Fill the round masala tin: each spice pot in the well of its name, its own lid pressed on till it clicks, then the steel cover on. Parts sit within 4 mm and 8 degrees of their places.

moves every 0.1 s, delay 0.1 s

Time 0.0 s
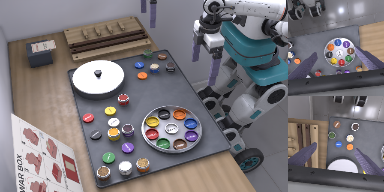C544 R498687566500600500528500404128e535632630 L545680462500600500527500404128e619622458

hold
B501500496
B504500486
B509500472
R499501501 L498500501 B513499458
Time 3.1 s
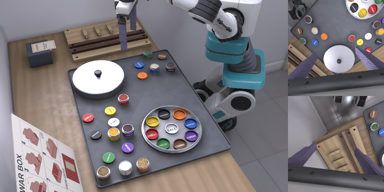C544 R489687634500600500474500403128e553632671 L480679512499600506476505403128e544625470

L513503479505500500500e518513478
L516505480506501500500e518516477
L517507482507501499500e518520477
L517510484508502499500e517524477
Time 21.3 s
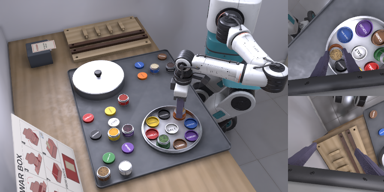C544 R489687634500600500474500403128e553633671 L530740470500600500476500403044e601673446

hold
hold
hold
hold
L500496500
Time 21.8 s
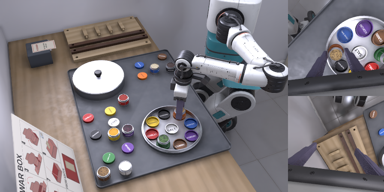C544 R489687634500600500474500403128e553633671 L530741470500600500476500403058e601673446

L500489500
L500482501
L500479503
L499483510500499499500e491503497
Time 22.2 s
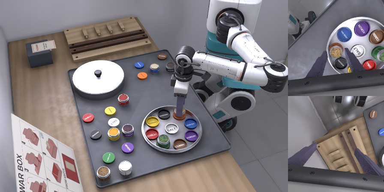C544 R489687634500600500474500403128e553633671 L530734471500600500476500403058e600673446

L498492521499498498500
L498498532499497498500
L498500542500496498500
L497500547500496498500
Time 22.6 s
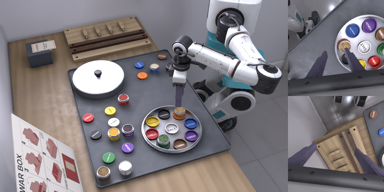C544 R489687634500600500474500403128e553633671 L529732484503600499481500402058e589672443

L496500548500497497500
L497501549500497497500
L497501549501496498500
L497500548501496498500
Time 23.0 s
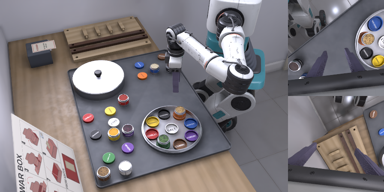C544 R488687634500600500474500403128e553633671 L528732506506600498485499401058e563672444

L497499548501496497500
Re499500500 L497500549500496497500e438501526
L497500549500496498500
L497501547501497498500
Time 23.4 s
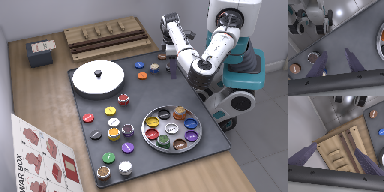C544 R488687634500600500474500403128e553633671 L526732528510599498491499400058e535673456

L497504545501497498500
L498505537501497498500
L499505526501497498500
L499504514
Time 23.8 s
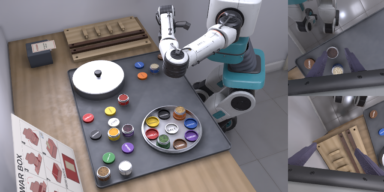C544 R488688634500600500474500403128e553633671 L526734544514599499496499400058e519675470

hold
L500501501
hold
hold
L500509499
